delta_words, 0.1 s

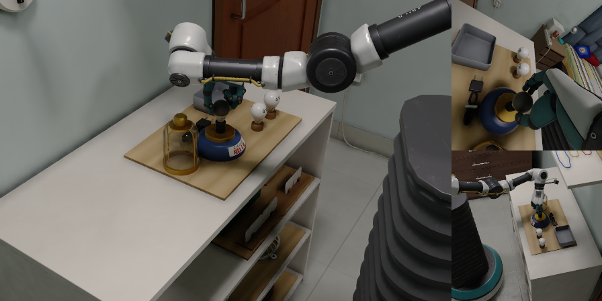R 13 672 1126, 0 100 -1, 82 0 57, 47, tips 15 16 124, 24 78 126, 7 78 125, -10 40 66, -21 39 60. Base. Camera 803, 2 58 81, 100 -3 0

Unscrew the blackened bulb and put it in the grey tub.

R down 5 cw 3 close 7t500503500i500495500m500496500r500500499l499500499 B500500500
